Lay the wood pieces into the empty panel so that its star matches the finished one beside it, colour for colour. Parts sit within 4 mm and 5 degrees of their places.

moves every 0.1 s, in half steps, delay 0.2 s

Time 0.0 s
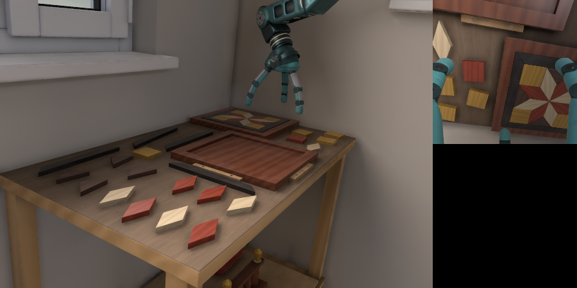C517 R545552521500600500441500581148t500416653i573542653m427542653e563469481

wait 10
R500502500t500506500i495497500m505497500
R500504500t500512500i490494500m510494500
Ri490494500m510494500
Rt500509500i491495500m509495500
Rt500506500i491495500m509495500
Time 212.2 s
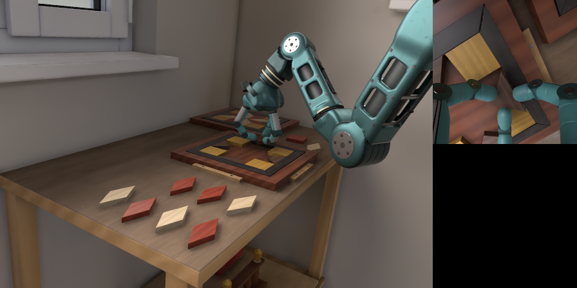C517 R531570482508599513600493495025t500479636i518510636m482511636e571551427

R500512500
R500510500
hold
R500504500
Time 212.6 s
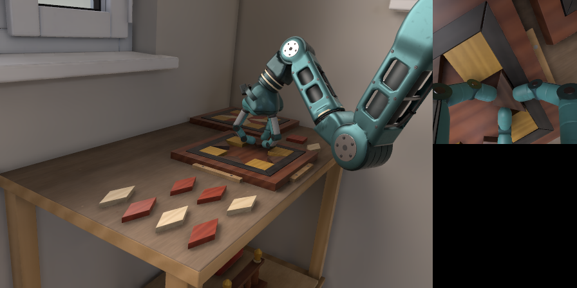C517 R531572481508599514600493496025t500479636i518510636m482511636e571551426

R500502500
hold
hold
Ri498498499m501500500
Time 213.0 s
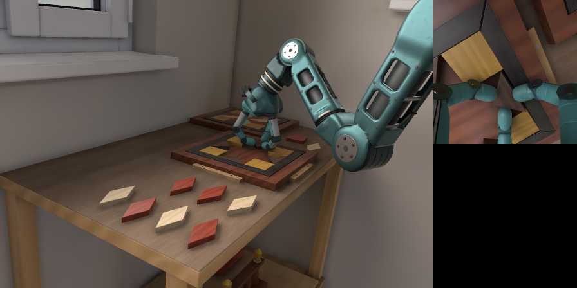C517 R531573481508599514600493496025t500479636i518510636m482511636e572552425

Rt500501500i499500500
Rt500499500i501500500m499500500
Rt500498500i502501500m498501500
Rt500497500i503502500m497501500
Rt500495500i504502500m496502500
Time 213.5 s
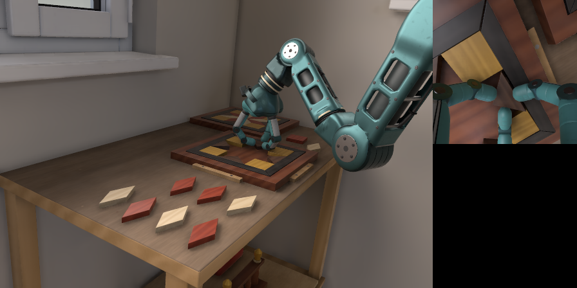C517 R531573481508599514600493496026t500479636i518510636m481511636e572552425

hold
Ri502501500
hold
hold
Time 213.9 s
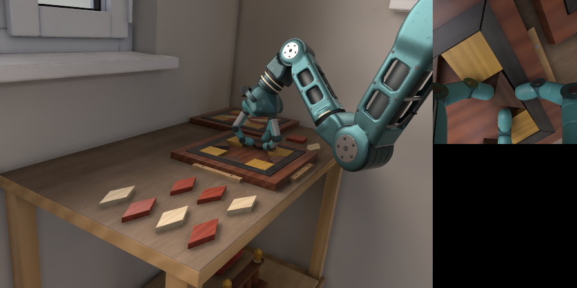C517 R531573481508599514600493496034t500474636i521512636m478513636e572552425

R501500502
R505500506
R508500509
R508500509
R506500508
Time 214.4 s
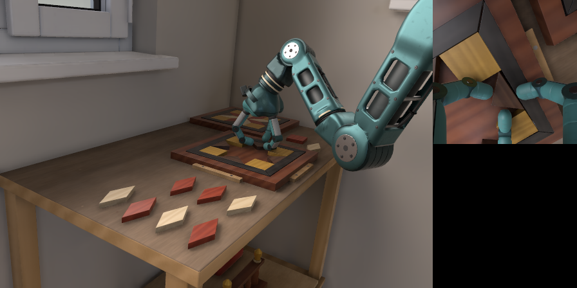C517 R532573482508599514600493496036t500473636i522513636m477513636e572552425

hold
hold
R499496498
R499492498
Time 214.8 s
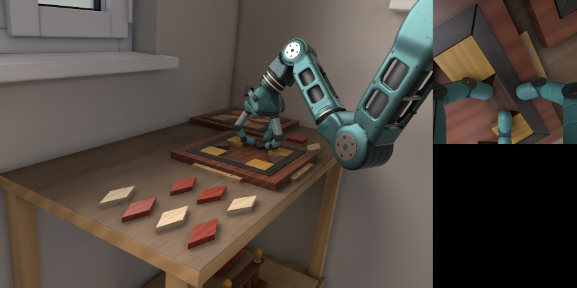C517 R533573483507599514600493496036t500473636i522513636m477513636e572551426

R499494498
hold
hold
hold
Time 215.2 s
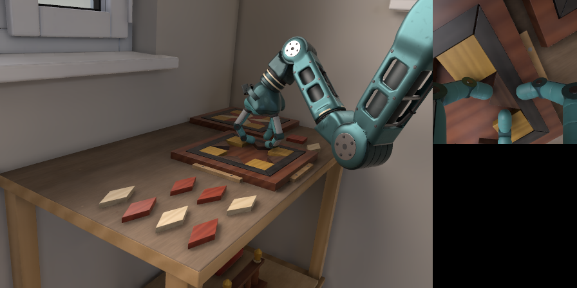C517 R532572483508599514600493496036t500473636i522513636m477513636e572551426

R500494500t500496500i504502500m497502500
R500490500t500494500i506503500m495503500
R500488500
R500492500
R500492500
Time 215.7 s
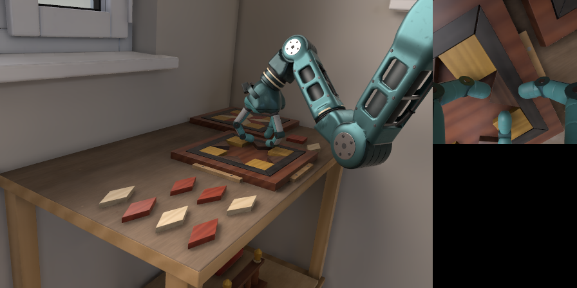C517 R532571483508599514600493496044t500469636i526515637m474515636e571551427

R500492500
hold
hold
hold
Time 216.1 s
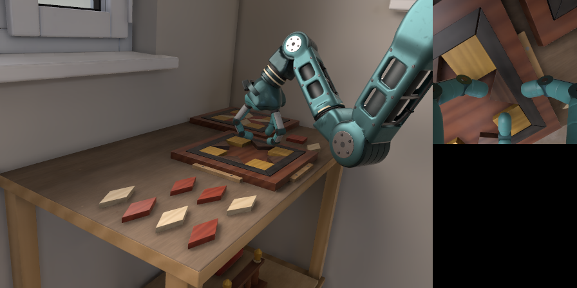C517 R532569483508599514600493496048t500467636i528516637m472516636e571551428

R500496500
R500486500e500486500
R500470500e501470498
R500458500e501458498
R500448500e497454503
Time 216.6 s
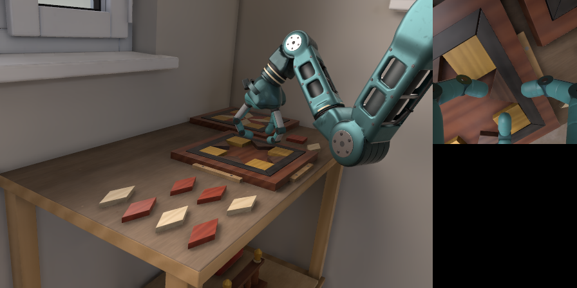C517 R532568483508599514600493496048t500467636i528516637m472516636e571550428

R500448500e497454503
R500450500e499454502
R500454500e500454500
R500454500e500454500
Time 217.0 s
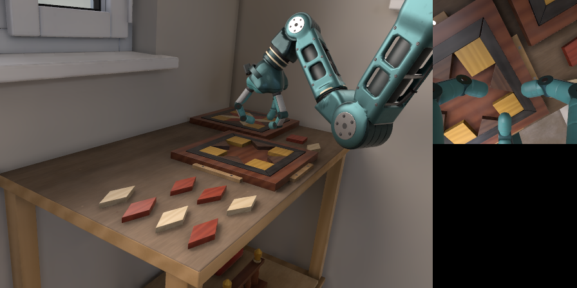C517 R532558483507599514600493496048t500467636i528516637m472516636e570541429

R500456500e501456498
R500456500e500456500
R500458500e501458498
R500460500e501458498
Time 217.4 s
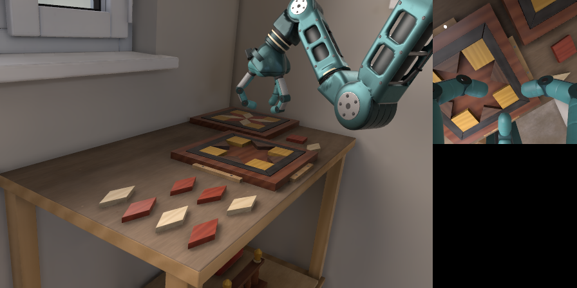C517 R532548483507599514600493496048t500467636i528516637m472516636e570531429

R500466500e504460495
R500480500e504470493
hold
hold
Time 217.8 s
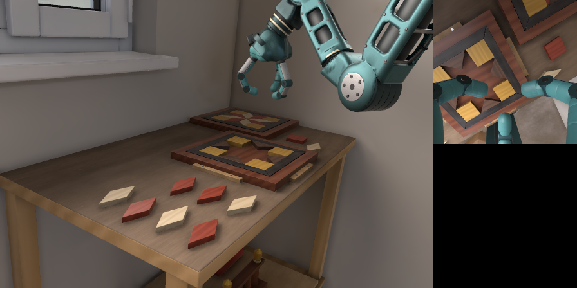C517 R532540483507599514600493496048t500467636i528516637m472516636e571522428

hold
hold
hold
R495498474
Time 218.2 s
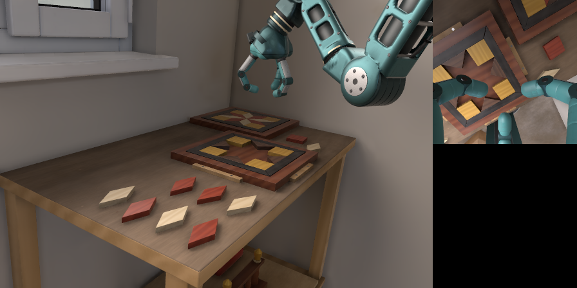C517 R532539483508599514600493496048t500467636i528516637m472516636e571521428

R488498442498498501500
R478500404495496503500
R471500379493494502500
R469504364491490502500
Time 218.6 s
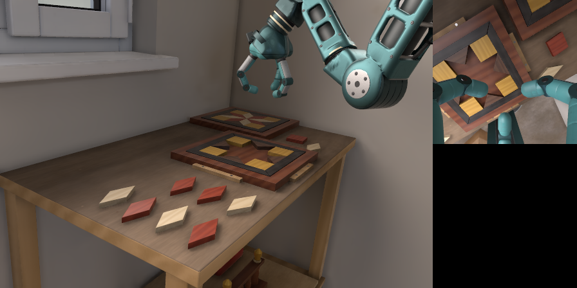C517 R531539478507599514600493496048t500467636i528516637m472516636e571522424

R469510364491486502500
R468518366491482504500
R468524366491480504500
R468532368491476504500
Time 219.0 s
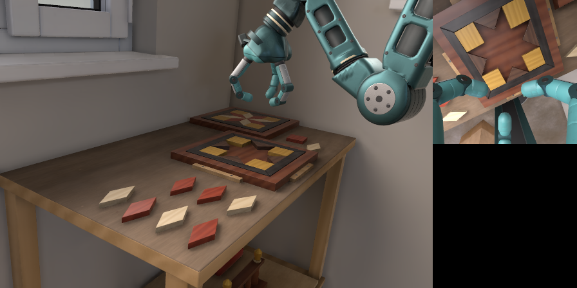C517 R525540451505599509600495503048t500467636i528516637m472516636e575525411

R469540370491474502500
R471556377491474504500
R472572388493476504500
R477590408493480504500
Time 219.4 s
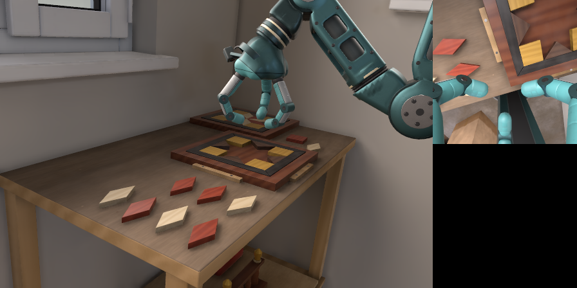C517 R519546424503600505598496520048t500467636i528516637m472516636e583527401

R484598433495486503500
R490584462
R496560484498496501500
R499532498
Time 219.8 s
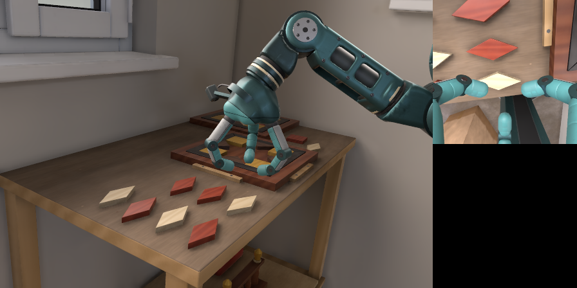C517 R515563404501600501594499533048t500467636i528516637m472516636e592526399

hold
hold
hold
R498508501
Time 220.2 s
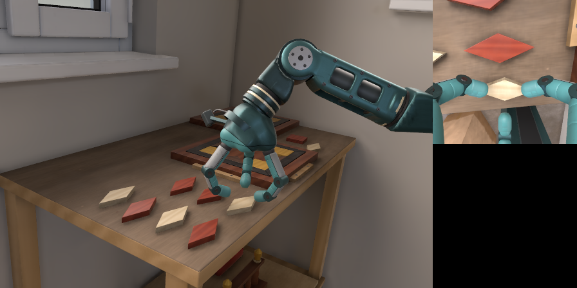C517 R514571402501600500594499535048t500467636i528516637m472516636e594526399

R498518501499502502500
R498524501
R500524500
R500522500
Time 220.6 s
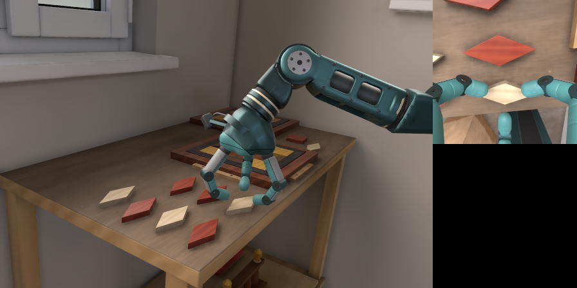C517 R514574402500600500594500534048t500467636i528516637m472516636e595526399

R500516500
R500508500
hold
hold
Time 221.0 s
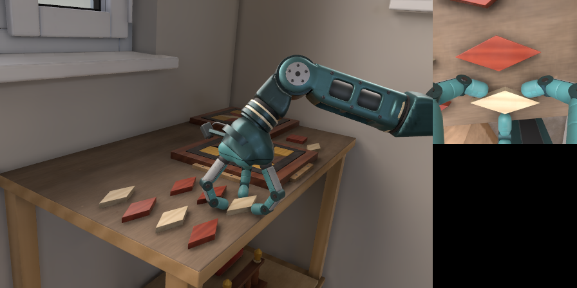C517 R514578402500600500594500534048t500467636i528516637m472516636e595526398

R500500500t500503500i498499500m502499500
Rt500508500i493496500m507496500
Rt500501500i499499499m501499499
Rt500502499i497498499m503498499
hold
Rt500502499i497498499m503498499
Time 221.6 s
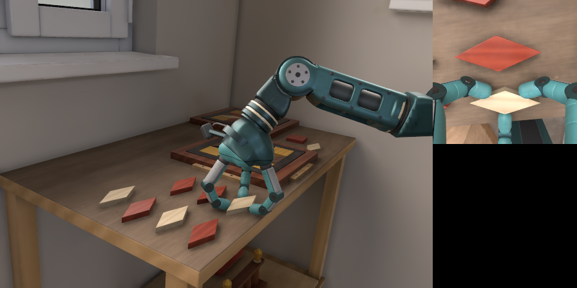C517 R514578402500600500594500534040t500472636i525514637m475514637e595526398

Rt500502500
hold
hold
R500496500
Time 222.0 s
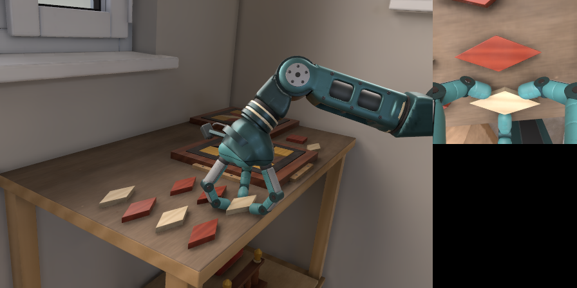C517 R514578402500600500594500534040t500472636i524514636m476514636e595526398

R500490500
R499480502
R502470509500498500500
R503462538500490500500
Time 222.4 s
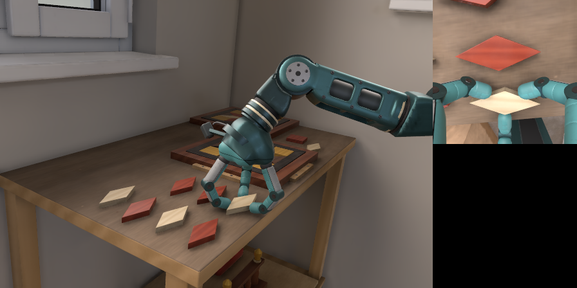C517 R514577402500600500594500534039t500472636i524514636m476514636e595526398

R508460573500482500500
R511466605500476500500
R514478625501470498500
R513488635501464498500
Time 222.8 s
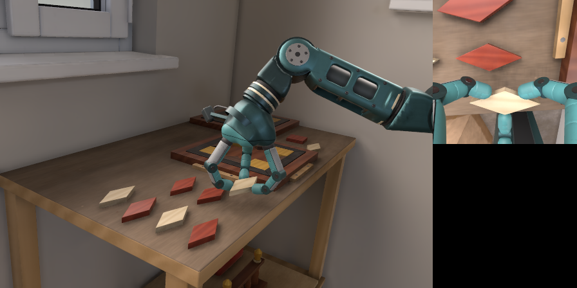C517 R514570410499600500592501540039t500472636i524514636m476514636e592526398

R514496637501462498500
R514506631502462499500
R512512616502464501500
R509516582500472500500
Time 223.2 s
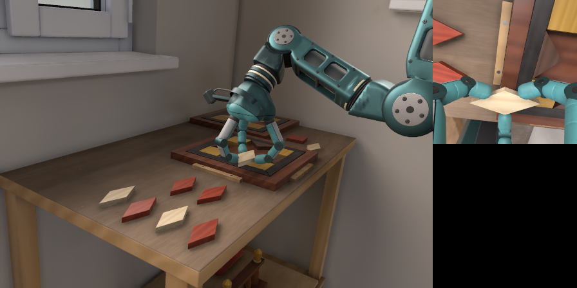C517 R517567436499600499579501561039t500472636i524514636m476514636e579526406

R506516550501482498500
R503512520502492499500
hold
hold
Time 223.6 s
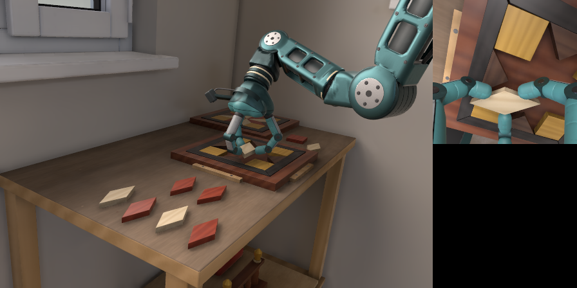C517 R519570455499600499565501576039t500472636i524514636m476514636e572524418

hold
R499502502501498498500
R499504502499496498500
R500508500499496498500
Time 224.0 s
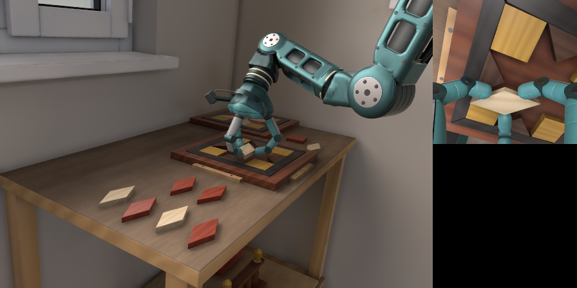C517 R519570455500600500565500576039t500472636i524514636m476514636e572523418

R500510500
R500508500
R500506500
hold
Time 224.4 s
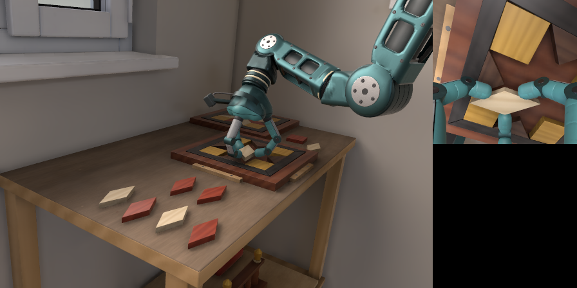C517 R519572455501600500563500578039t500472636i524514636m476514636e571523419

R501504498
hold
hold
hold
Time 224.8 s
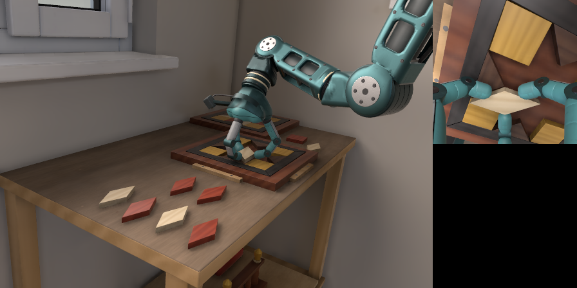C517 R519573455501600500563500578039t500472636i524514636m476514636e571523419

Ri499500500m501499500
Rt500500501m501500500
Rt500499500i501501500m499500500
Rt500498500i502501500m498501500
Rt500497500i503501500m498501500
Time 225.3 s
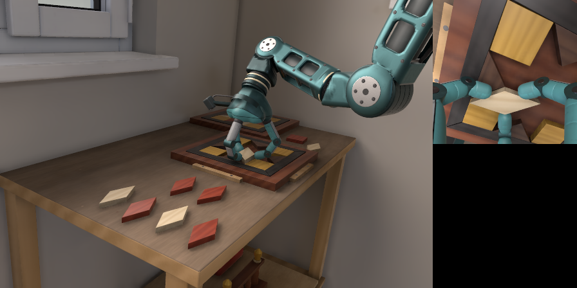C517 R519573455501600500563500578040t500472636i524514636m475514636e571523418

Rt500497500m498501500
Ri502501500
hold
hold
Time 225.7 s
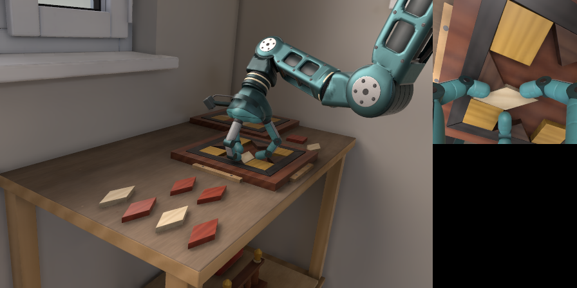C517 R519573455501600500563500578045t500469636i526515636m473515636e571523418

hold
R500494500
R500486500
R499480498
R495476490500504500500
R485476466500512500500
